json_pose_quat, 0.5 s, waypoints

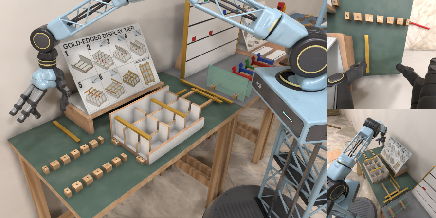R 942 -187 144, 11 10 -99, 78 61 15, 80, tips 0 -52 176, 30 125 157, 0 51 178, -30 125 157. Base. Camera 674 797 768, -15 -82 -55, -99 16 3
{"arm": {"position": [0.942, -0.187, 0.144], "rotation": [0.027, 0.437, 0.897, 0.068], "gripper": 0.080, "thumb": [0.000, -0.052, 0.176], "index": [0.030, 0.125, 0.157], "middle": [0.000, 0.051, 0.178], "ring": [-0.030, 0.125, 0.157]}, "base": [0.000, 0.000, 0.000]}

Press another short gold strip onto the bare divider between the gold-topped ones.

{"arm": {"position": [0.951, -0.192, 0.066], "rotation": [0.037, 0.436, 0.896, 0.074], "thumb": [0.000, -0.053, 0.175], "middle": [0.000, 0.050, 0.178]}}
